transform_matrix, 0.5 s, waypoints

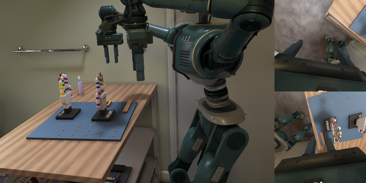R 434 -70 321, 1 0 -100, 96 -26 1, 30. L 352 386 373, 0 0 -100, 0 -100 0, 110. Base. Camera 409 1105 552, -7 -95 -32, -99 9 -7
right matrix: 0.265 0.964 0.006 0.434 0.964 -0.265 0.002 -0.070 0.004 0.006 -1.000 0.321; gripper: 0.030
left matrix: 1.000 0.001 0.001 0.352 0.001 -1.000 0.000 0.386 0.001 0.000 -1.000 0.373; gripper: 0.110
base: 0.000 0.000 0.000

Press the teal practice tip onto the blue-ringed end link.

done
